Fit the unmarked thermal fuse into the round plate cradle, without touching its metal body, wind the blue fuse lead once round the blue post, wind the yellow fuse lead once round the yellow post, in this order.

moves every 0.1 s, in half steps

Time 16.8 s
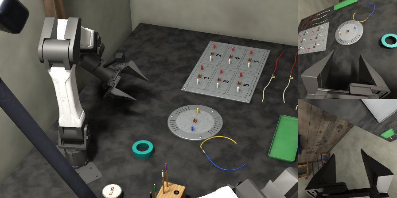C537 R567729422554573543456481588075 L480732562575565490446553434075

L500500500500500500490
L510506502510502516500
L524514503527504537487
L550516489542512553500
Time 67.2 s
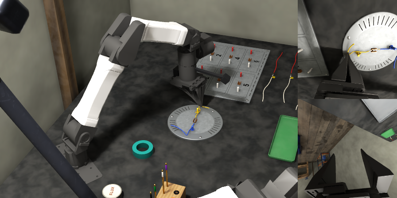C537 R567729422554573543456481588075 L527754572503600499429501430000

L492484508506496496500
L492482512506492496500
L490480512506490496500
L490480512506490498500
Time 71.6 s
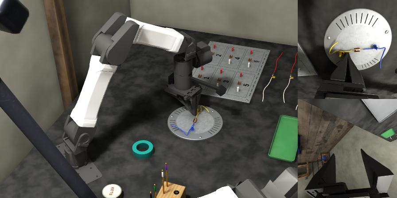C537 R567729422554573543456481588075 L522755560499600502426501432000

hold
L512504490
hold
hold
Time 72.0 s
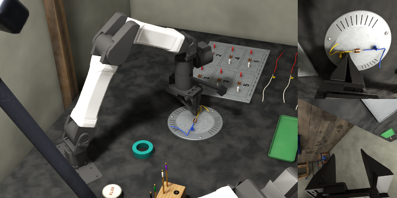C537 R567729422554573543456481588075 L522755560499600502427501432000

hold
hold
hold
hold
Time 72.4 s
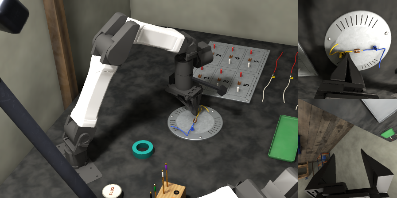C537 R567729422554573543456481588075 L522755560499600502427501432000

hold
L512504490
L512504492
L510502492
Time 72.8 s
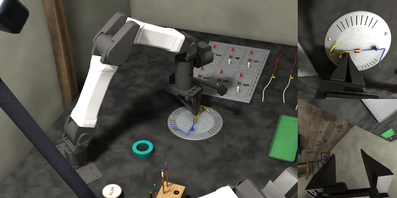C537 R567729422554573543456481588075 L522755560499600502427501432000

L504496496498502498500
L496490498500502496500
L484486496498502498500
L474480493496502500500
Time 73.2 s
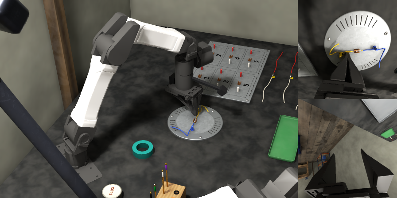C537 R567729422554573543456481588075 L522755560498600502427500432000

L476468493
L484452496500502498500
L494442504502502494500
L502438508504502492500
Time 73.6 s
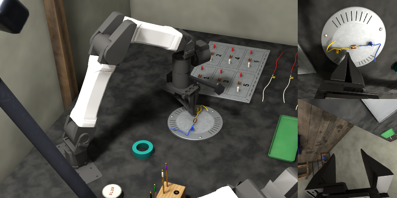C537 R567729422554573543456481588075 L519752560497600501426499432000

L508444512
hold
hold
hold
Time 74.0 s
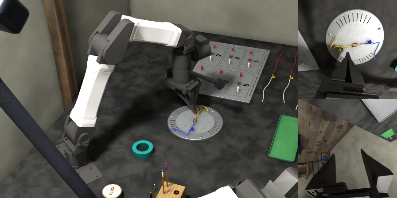C537 R567729422554573543456481588075 L520749561499600502426500433000

L500474504502500494500
hold
L502472504504504492513
L502460502507522480500
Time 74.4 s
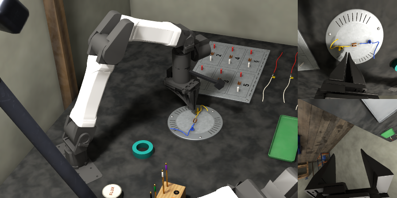C537 R567729422554573543456481588075 L520749561499600502426501433013

L502444496515542470521
L496416490523552459500
L492392484529556453513
L481382479533556451500
